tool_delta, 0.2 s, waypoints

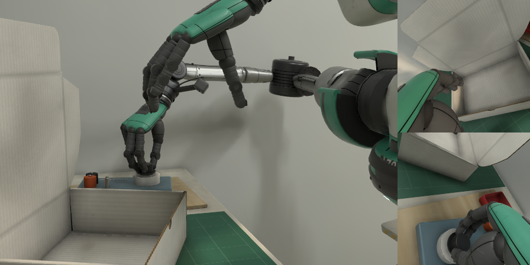R -114 221 989, 0 100 1, -59 0 -80, 20, tips 17 30 124, 25 65 125, 7 67 125, -10 43 56, -22 42 51. L -2 51 618, 1 100 1, 99 -1 16, 96, tips 15 12 123, 21 -106 124, 4 -106 125, -13 -107 122, -28 -104 102. Base. Camera 296, 0 15 99, 100 1 0

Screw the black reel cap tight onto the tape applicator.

R497500502500499558485t502534485i497483494m499481492r500500500l500500500 L501499500500500500500
